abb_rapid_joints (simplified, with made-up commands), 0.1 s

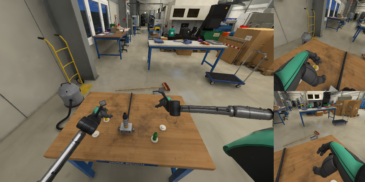R joints 57 74 -86 117 11 -61 148, 500 -324 933, 54 29 -79, 47 -88 0, 45, tips 15 17 124, 24 77 126, 6 77 125, -10 40 66, -22 39 60. L joints 19 21 -39 107 -2 -61 93, 524 24 929, 33 -57 -75, -86 -50 1, 43, tips 15 -18 124, 23 -75 125, 7 -76 125, -10 -40 66, -22 -39 59. Torso joints 345. Camera 100 -27 1415, 75 -25 -61, -30 -95 1
T_ROB_R: MoveAbsJ [57.3,74.5,-86.1,117.3,10.8,-61.0,147.8], v10, fine, tool0;
T_ROB_R: g_MoveTo 44.6;
T_ROB_R: Set_thumb [15.0,17.1,124.3];
T_ROB_R: Set_index [24.2,76.6,125.7];
T_ROB_R: Set_middle [6.3,76.9,125.0];
T_ROB_R: Set_ring [-9.9,40.3,66.2];
T_ROB_R: Set_little [-21.6,38.8,59.8];
T_ROB_L: MoveAbsJ [18.5,20.8,-39.2,106.8,-2.2,-60.7,92.6], v10, fine, tool0;
T_ROB_L: g_MoveTo 43.0;
T_ROB_L: Set_thumb [15.4,-17.5,124.2];
T_ROB_L: Set_index [23.1,-75.3,125.1];
T_ROB_L: Set_middle [6.6,-75.8,125.0];
T_ROB_L: Set_ring [-10.2,-39.9,65.8];
T_ROB_L: Set_little [-21.8,-38.6,59.0];
Set_torso [344.7];

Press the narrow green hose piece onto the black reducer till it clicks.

T_ROB_R: MoveAbsJ [57.3,74.5,-86.1,117.2,10.8,-61.0,147.8], v10, fine, tool0;
T_ROB_R: Set_thumb [14.9,16.6,124.3];
T_ROB_R: Set_middle [6.3,77.6,125.0];
T_ROB_R: Set_ring [-9.9,40.4,65.9];
T_ROB_R: Set_little [-20.6,39.0,59.8];
T_ROB_L: MoveAbsJ [17.2,20.4,-37.5,98.4,-5.7,-52.6,96.3], v400, fine, tool0;
T_ROB_L: g_MoveTo 43.2;
T_ROB_L: Set_thumb [15.3,-17.7,124.2];
T_ROB_L: Set_middle [6.6,-76.5,125.0];
T_ROB_L: Set_ring [-10.2,-40.1,66.2];
T_ROB_L: Set_little [-20.7,-38.7,59.9];
